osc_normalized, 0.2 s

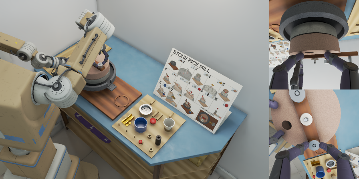R 479 -254 222, 3 -3 -100, 63 -77 4, 22, tips 0 -20 145, 0 19 145. L 460 -145 200, 55 -60 -58, 73 68 0, 50, tips 0 34 146, 0 -33 147. Base. Camera -493 -644 1229, 63 13 -77, 20 -98 0

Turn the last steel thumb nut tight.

[0.002, -0.004, -0.001, 0.001, 0.003, -0.134, 0.88, 0.000, 0.009, 0.003, 0.000, -0.008, -0.003, 0.000, 0.000, 0.000, 0.000, 0.000, 0.000, 0.21, 0.000, 0.000, 0.000, 0.000, 0.000, 0.000, 0.000, 0.000, 0.000]
